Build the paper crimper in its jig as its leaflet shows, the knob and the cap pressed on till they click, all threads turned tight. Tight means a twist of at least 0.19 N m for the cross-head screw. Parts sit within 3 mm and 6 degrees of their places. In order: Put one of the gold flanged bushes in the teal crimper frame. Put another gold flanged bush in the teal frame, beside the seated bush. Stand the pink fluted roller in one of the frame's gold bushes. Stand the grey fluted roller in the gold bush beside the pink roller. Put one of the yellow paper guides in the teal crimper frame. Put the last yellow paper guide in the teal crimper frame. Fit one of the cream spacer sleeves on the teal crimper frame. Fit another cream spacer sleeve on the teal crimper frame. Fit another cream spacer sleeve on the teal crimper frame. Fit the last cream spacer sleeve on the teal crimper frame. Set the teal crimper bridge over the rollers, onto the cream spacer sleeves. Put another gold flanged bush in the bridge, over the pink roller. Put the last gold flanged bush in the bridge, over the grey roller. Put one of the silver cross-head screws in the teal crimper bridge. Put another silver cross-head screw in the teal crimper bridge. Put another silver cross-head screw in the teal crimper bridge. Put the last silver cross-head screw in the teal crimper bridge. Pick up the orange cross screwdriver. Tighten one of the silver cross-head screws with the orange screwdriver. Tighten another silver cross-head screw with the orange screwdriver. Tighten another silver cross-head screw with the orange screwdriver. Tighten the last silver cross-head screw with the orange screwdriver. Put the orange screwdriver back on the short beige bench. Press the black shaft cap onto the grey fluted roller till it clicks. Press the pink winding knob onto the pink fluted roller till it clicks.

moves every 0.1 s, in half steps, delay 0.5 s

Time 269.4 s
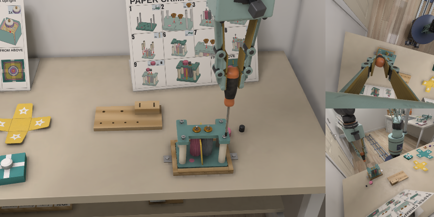C539 R534645459500600500400500499029e444520393

R500510500502514501500
hold
hold
R500504500
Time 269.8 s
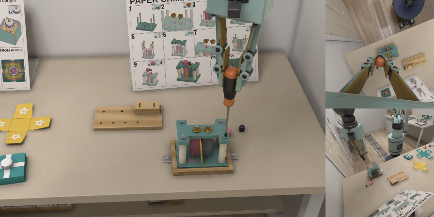C539 R534645458500600499418501557029e445520393

R500498500500494500500
R502498501500466500500
R499498502500436500500
R499498502500418500500
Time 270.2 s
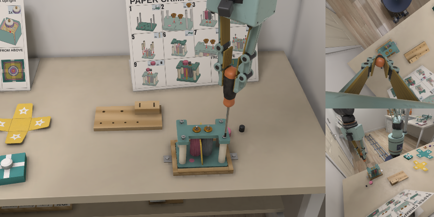C539 R534645458500600500425500566029e445521393

R496498502500414500500
R497498501500414500500
R499500502500416500500
R499500502500416500500
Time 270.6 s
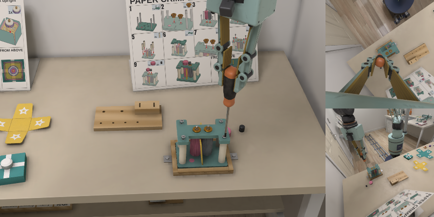C539 R534645458500600500415500553029e445521393

R497500501500416500500
R497500501500416500500
R497500501500414500500
R497500501499414502500
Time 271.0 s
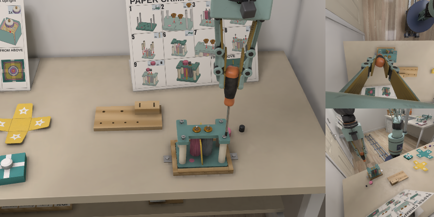C539 R534645459500600500400500494029e444520393

R498498499499414502500
R498500499500416500500
R497500498500416500500
R497500498500416500500
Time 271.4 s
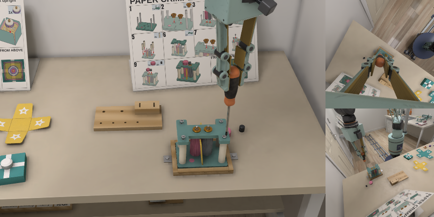C539 R533645459501600500421501438029e444520393

R498498499500414500500
R499500497500414500500
R499500497500416500500
R499500497500416500500
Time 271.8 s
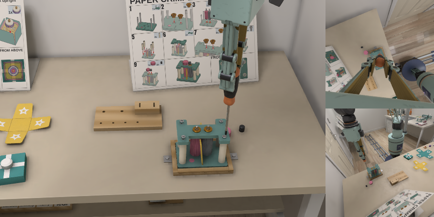C539 R533645459500600500472500404029e444520393

R499500497500414500500
R501500498500414500500
R501500498500416500500
R502500497500416500500
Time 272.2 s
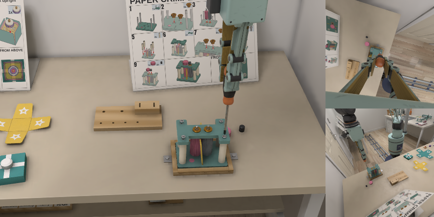C539 R533645458500600500533500405029e443519392

R502500497500414500500
R501500498500414500500
R501498498498414499500
R503498499498416499500
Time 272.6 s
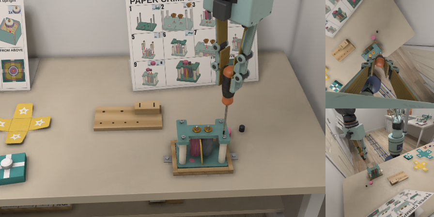C539 R533645458500600500581500441029e443519392

R503498499500416500500
R503500499500416500500
R503502499500420500500
R503508499500438500500
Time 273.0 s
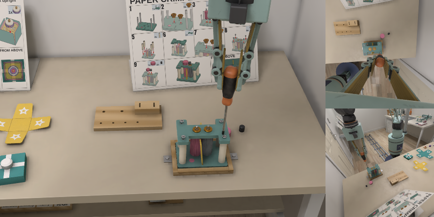C539 R533645457500600500600500499029e444519392

R500512500500472500500
R498510499500524500500
R497510501500566500500
R497510501500584500500
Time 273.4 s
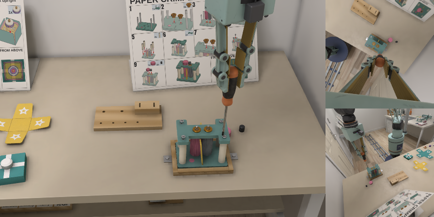C539 R533645457500600500583500556029e444520392

R497512501500586500500
R497512501500586500500
R499512502502586501500
R499512502502588501500
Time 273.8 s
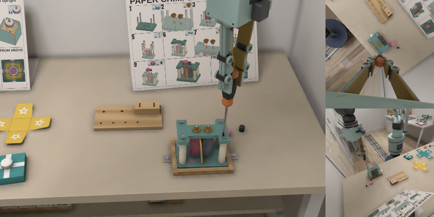C539 R533645457501600500579500561029e444520392

R498512503500586500500
R498512503500586500500
R498512503500586500500
R499512502502586501500
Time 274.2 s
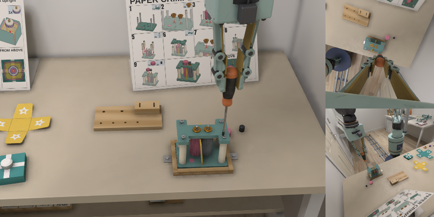C539 R533645457501600500600499506029e444519392

R501512503502586501500
R501512503502586501500
R501512503500586500500
R501512503500586500500
